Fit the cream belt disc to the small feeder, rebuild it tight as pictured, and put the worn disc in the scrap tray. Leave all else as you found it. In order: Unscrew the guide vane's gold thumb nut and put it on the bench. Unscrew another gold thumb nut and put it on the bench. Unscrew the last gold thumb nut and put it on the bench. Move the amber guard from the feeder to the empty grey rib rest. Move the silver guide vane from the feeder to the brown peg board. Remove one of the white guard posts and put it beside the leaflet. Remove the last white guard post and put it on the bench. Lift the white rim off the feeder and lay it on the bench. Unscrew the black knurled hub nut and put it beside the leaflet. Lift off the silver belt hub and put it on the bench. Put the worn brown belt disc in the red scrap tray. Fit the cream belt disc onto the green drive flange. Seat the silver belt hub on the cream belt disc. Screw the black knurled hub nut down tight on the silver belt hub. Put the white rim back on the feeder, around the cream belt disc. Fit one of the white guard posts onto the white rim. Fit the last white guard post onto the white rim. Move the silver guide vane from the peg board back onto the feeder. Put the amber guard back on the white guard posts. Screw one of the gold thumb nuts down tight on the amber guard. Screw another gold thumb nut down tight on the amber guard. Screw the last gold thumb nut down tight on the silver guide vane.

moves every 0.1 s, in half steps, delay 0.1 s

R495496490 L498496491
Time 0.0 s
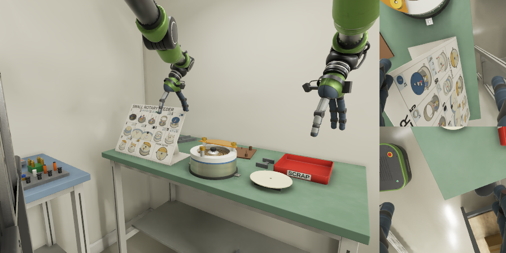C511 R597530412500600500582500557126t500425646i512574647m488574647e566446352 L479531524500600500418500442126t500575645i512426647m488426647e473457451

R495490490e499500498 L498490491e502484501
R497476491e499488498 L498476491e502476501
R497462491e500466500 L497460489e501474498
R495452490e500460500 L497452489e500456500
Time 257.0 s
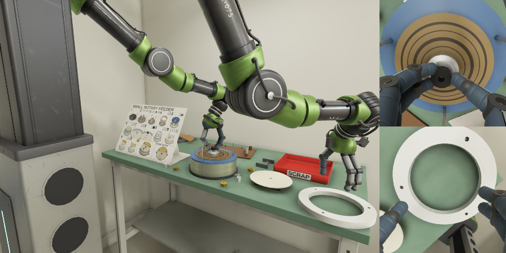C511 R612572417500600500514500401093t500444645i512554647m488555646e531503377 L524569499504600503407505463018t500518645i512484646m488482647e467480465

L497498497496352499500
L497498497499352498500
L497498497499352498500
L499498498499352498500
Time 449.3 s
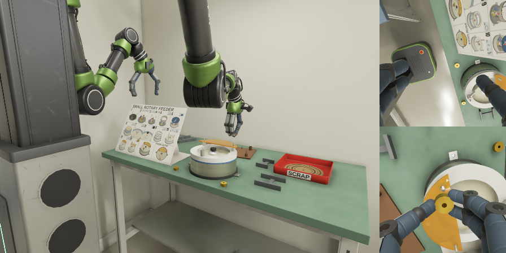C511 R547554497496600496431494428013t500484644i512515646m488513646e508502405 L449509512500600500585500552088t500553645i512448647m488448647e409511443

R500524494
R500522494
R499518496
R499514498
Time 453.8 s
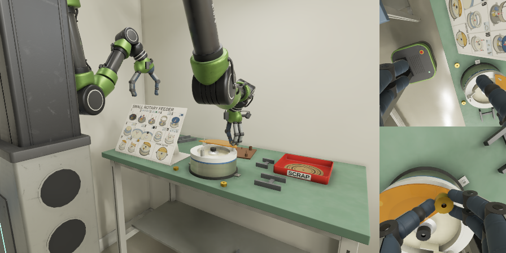C511 R547564496500600493527493404014t500483645i512515646m488514646e514499407 L449509512500600500585500552088t500553645i512448647m488448647e409511443

hold
R501498498503518497500
hold
hold
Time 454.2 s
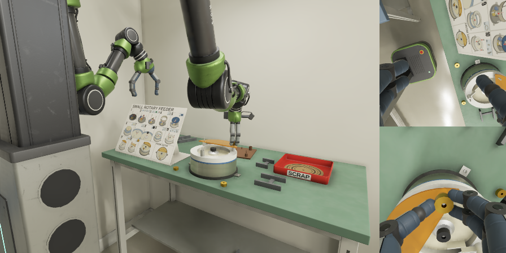C511 R547563496499600495494495400014t500483645i512515646m488514646e511502403 L449509512500600500585500552088t500553645i512448647m488448647e409511443

hold
R501496498t500504499i500496499m500496499
R501496498501494498500t500499500i500499500m500499500
R501496498500474500500t500498500i500501500m500501500
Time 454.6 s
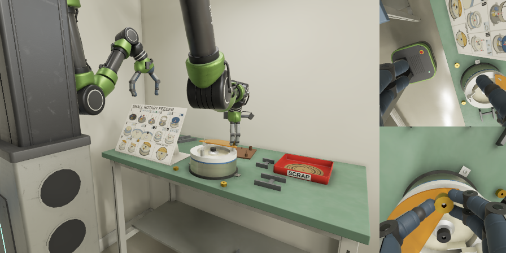C511 R547563496500600495494495400015t500483645i512515646m488514646e510502403 L449509512500600500585500552088t500553645i512448647m488448647e409511443

R501496498500450500500t500497500i500503500m500503500
R499496498500414500500t500497500i500504500m500504500
R499498498500386500500t500495500i500506500m500507500
R499498498500366500500m500507500
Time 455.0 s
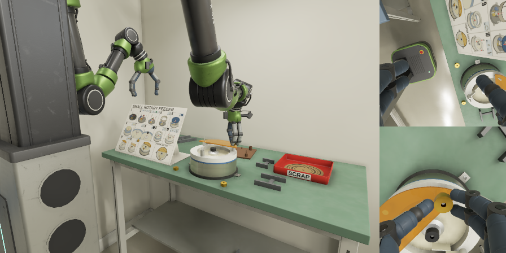C511 R547563496502600494527494404022t500479645i512519647m488518646e512501404 L449509512500600500585500552088t500553645i512448647m488448647e409511443

R496498499501358502500m500505500
R497496497501356502500m500502500
R497496497501356502500
R497496495499358502500
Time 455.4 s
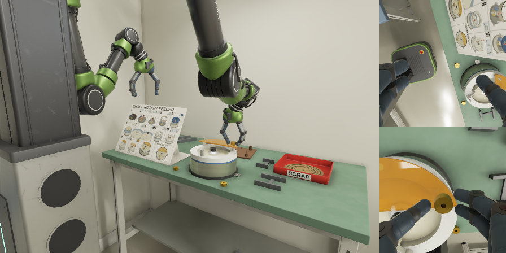C511 R547563496506600497588494453030t500476645i512523647m488523646e518495412 L449509512500600500585500552088t500553645i512448647m488448647e409511443

R497496495499358502500
R498496493499358502500
R498496493499356502500
R500496494498356501500
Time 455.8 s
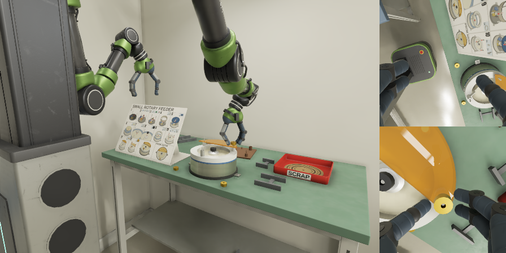C511 R547563496506600503594494533030t500476645i512523647m488523646e523485424 L449509512500600500585500552088t500553645i512448647m488448647e409511443

R500496494498356499500
R500496494498356499500
R500496494498356499500
R500496494499356498500
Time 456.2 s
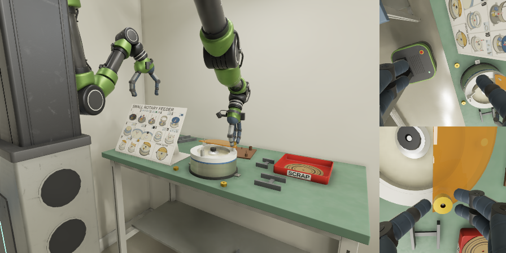C511 R547563496501600506539494592030t500476645i512523647m488523646e522474434 L449509512500600500585500552088t500553645i512448647m488448647e409511443

R501496496499356498500
R502498494501356498500
R503498497501356498500
R503498497501356498500
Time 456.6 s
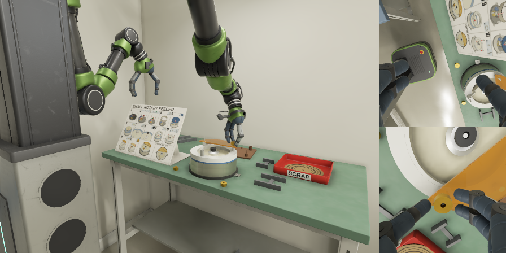C511 R547563496496600505459494591030t500476645i512523647m488523646e516480431 L449509512500600500585500552088t500553645i512448647m488448647e409511443

R502498499501356496500
R502498499501358496500
R501500498501358496500
R500498500502356499500
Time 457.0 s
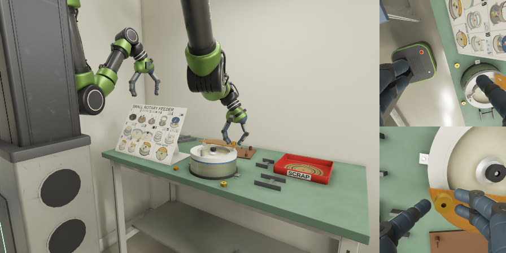C511 R548563496494600501405494531030t500476645i512523647m488523646e510492420 L449509512500600500585500552088t500553645i512448647m488448647e409511443

R500500500502356499500
R500498500502356499500
R500498500502364499500
R502498501504404499500
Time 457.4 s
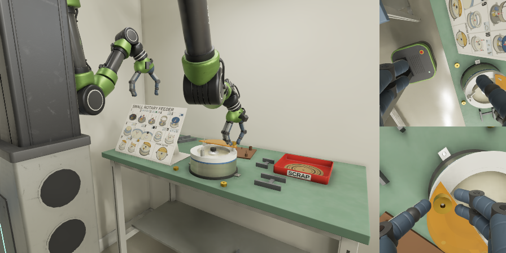C511 R547563496495600496413493450030t500476645i512523647m488523646e507500409 L449509512500600500585500552088t500553645i512448647m488448647e409511443

R502498501504448499500
hold
hold
hold
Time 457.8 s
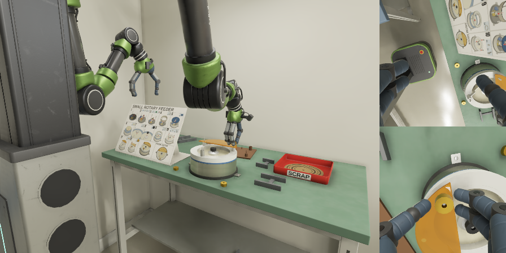C511 R548563496497600496434495425030t500476645i512523647m488523646e507502404 L449509512500600500585500552088t500553645i512448647m488448647e409511443

hold
Rt500504500i500495500m500495500
R499498498500504500500
Rt500504500i500495500
R499498498500506500500t500504500i500495500m500495500
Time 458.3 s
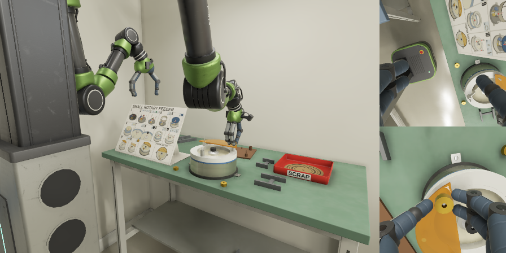C511 R548563496497600496433495426023t500479645i512519647m488519646e507502404 L449509512500600500585500552088t500553645i512448647m488448647e409511443

Rt500504500i500495500
R501498498500508500500t500504500i500495500m500495500
R501498498500526500500t500499500i500499500m500499500
R501500498500550500500t500504499i500496499m500497499
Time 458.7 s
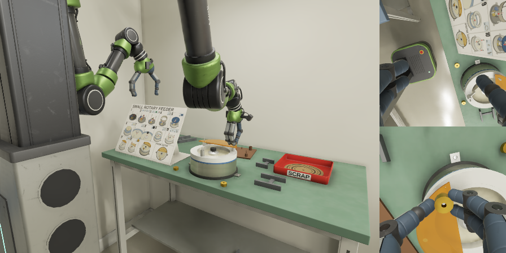C511 R548563496497600496430495428017t500482645i512515647m488516647e507502404 L449509512500600500585500552088t500553645i512448647m488448647e409511443

R499500496500586500500t500508497i500493497m500494497
R499500496500614500500t500509497m500493497
R499498496500634500500t500509496i500493497m500493497
R499498496501640498500
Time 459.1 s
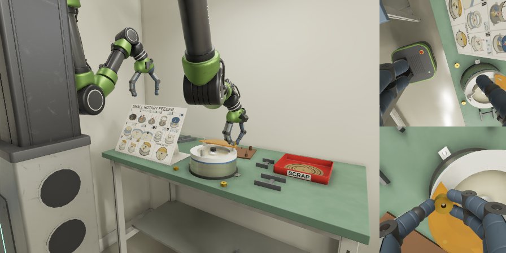C511 R548563496494600498405494470014t500483645i512514646m488515646e507500408 L449509512500600500585500552088t500553645i512448647m488448647e409511443

R499498496499642498500
R499498496498642499500
R499496496498644499500
R497496495498644499500
